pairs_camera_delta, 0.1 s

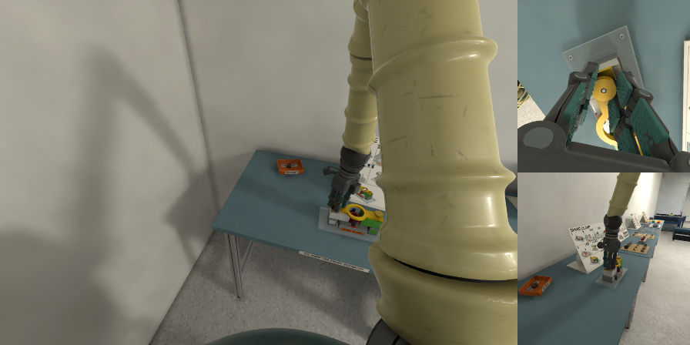R 301 118 791, 0 77 64, 82 -36 44, 24. Base. Camera 697, 0 -78 -63

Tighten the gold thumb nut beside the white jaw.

position x=+0 y=+2 z=+0 rotation rx=-0.5 ry=+20.5 rz=+16.7 grip=-13 | base forward=+0 left=+0 turn_left=+0.0
